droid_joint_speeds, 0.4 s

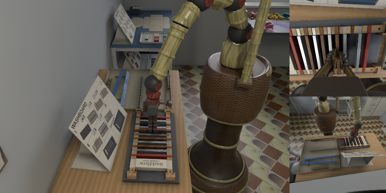R joints -52 32 38 80 0 31 39, 396 469 68, 0 -1 -100, 24 -97 1, 11. Torso joints 322. Base. Camera 154 1376 950, 24 -77 -59, -96 -29 -1

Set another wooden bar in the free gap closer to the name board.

[0.00, 0.05, 0.01, -0.03, 0.00, -0.03, 0.00, 1.00, 0.000, 0.000, 0.000, 0.000]
